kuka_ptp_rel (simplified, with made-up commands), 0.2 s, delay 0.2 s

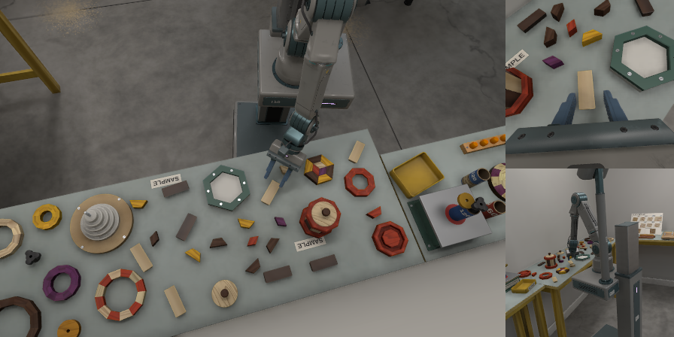R joints 6 25 4 144 -141 29 -14, 482 -82 56, 54 -31 -78, -50 -87 0, 46. Torso joints 545. Base. Camera 857 -223 1097, -37 6 -93, 0 100 6

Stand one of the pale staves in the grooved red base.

PTP_REL {A1 0.44, A2 1.94, A3 0.78, A4 -0.45, A5 -1.38, A6 1.41, A7 1.16}
